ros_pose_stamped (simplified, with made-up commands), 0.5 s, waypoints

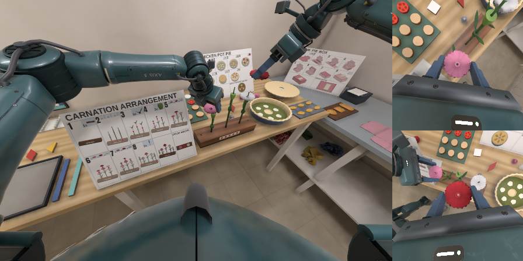R 557 -212 355, 30 40 -87, 80 -60 0, 60. L 551 -60 219, 39 -30 -87, -61 -79 0, 60. Base. Head 0 46. Camera 110 0 534, 70 0 -72, 0 -100 0
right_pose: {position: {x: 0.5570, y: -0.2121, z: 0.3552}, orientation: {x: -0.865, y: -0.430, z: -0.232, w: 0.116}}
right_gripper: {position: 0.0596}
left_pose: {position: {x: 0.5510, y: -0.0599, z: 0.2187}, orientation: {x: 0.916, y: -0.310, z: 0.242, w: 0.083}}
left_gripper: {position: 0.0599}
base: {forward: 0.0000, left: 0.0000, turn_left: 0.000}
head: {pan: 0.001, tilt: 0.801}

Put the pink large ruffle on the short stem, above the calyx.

right_pose: {position: {x: 0.5570, y: -0.2122, z: 0.3552}, orientation: {x: -0.865, y: -0.430, z: -0.232, w: 0.116}}
right_gripper: {position: 0.0506}
left_pose: {position: {x: 0.5745, y: -0.0760, z: 0.2072}, orientation: {x: 0.915, y: -0.310, z: 0.244, w: 0.082}}
left_gripper: {position: 0.0506}
base: {forward: 0.0000, left: 0.0001, turn_left: 0.000}
